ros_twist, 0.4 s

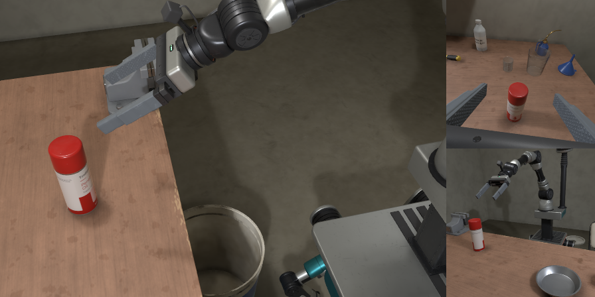R 755 -110 280, 84 -13 -53, -15 -99 0, 128. Camera 722 599 827, -17 -69 -70, -97 24 0

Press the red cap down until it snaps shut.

finished: true
